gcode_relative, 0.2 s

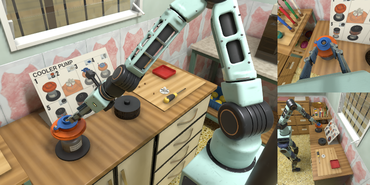R 526 241 1068, 63 31 -71, 44 -90 0, 53. Base. Camera -81 547 1637, 56 -59 -59, -71 -70 3

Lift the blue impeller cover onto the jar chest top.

G91 G1 X22.8 Y9.6 Z-14.8 A-0.1 B-0.5 C0.0 S52.6
